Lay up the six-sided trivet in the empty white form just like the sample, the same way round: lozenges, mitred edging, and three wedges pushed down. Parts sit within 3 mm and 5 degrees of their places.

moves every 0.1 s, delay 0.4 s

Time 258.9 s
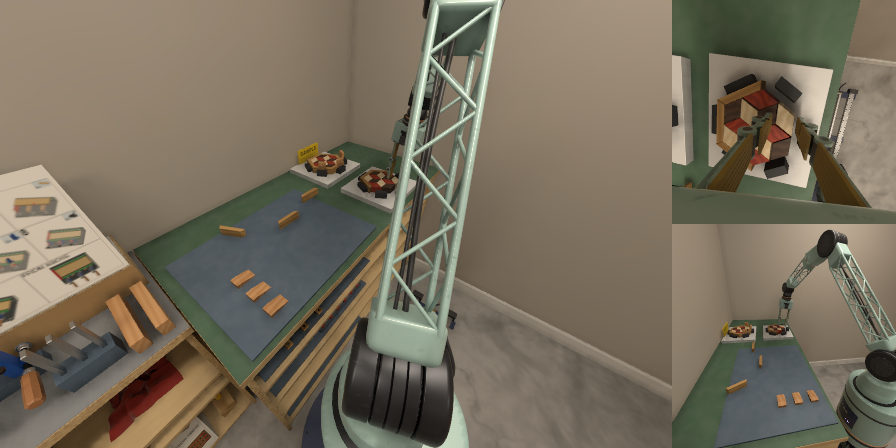C541 R578630481490599507579512440047e560483378 E448541

R452498475498500500500
R451499475498500500500
R451499475497500500500
R450499475497501500500
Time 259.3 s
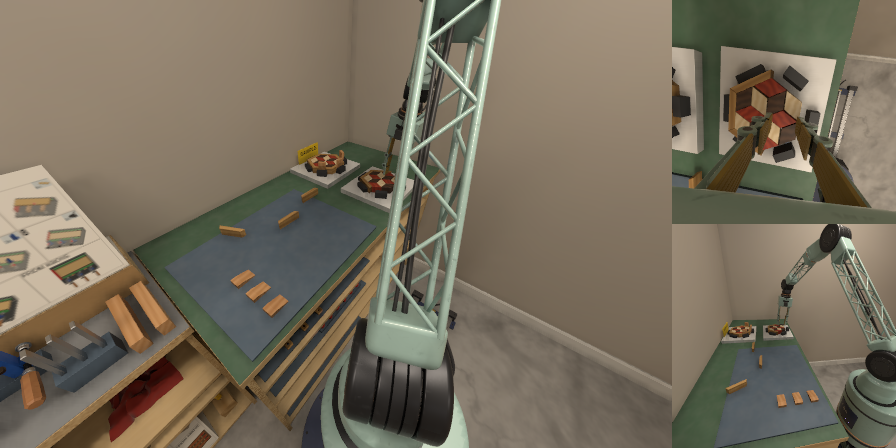C541 R566624476491599506579511439047e551476372 E448541

R451500475497501501500
R451500475497500501500
R451500476497500501500
R450500475497500501500
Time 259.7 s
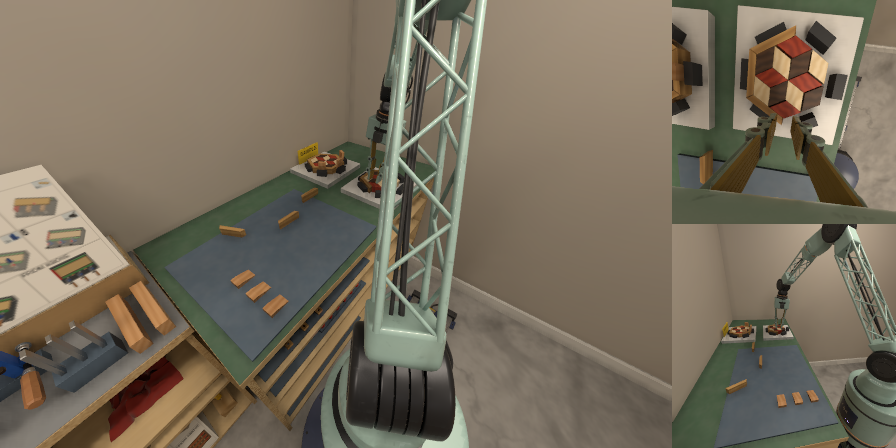C541 R545623464493600505578508438029e539469364 E448541

R451500475497500501500
R451500475497500501500
R451499476497500501500
R451500476497501501500
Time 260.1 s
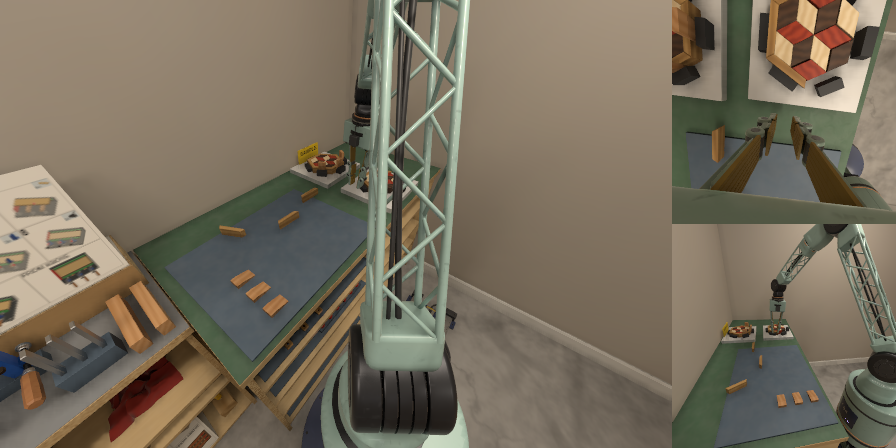C541 R520623452495600502578506437029e528465358 E448541

R451501475
R451501475497500502500
R451501476497500502500
R451503476497500501500
